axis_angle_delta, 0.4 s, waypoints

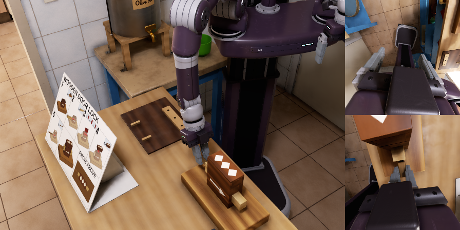R 366 -339 101, 32 14 -94, 38 -92 -1, 19. L 265 102 375, 0 0 -100, 0 -100 0, 94. Base. Camera 1126 -513 1012, -73 8 -67, 15 99 -5

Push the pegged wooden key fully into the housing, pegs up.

right position: 0.2 0.0 0.0; rotation: -0.83 0.39 0.41 0.7; gripper: 3.8
left position: 0.1 0.1 0.0; rotation: -0.93 0.36 -0.01 0.1
base: 0.0 0.0 0.1
